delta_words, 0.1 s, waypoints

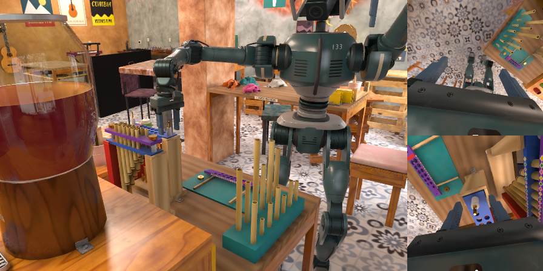R -130 338 1014, 0 100 1, -73 0 -68, 56. L 494 3 823, 0 100 0, -96 0 29, 110. Base. Camera 615, -1 34 94, 100 2 0

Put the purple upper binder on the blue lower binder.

R right 1 up 26 tipaway 0 L right 0 B500499501
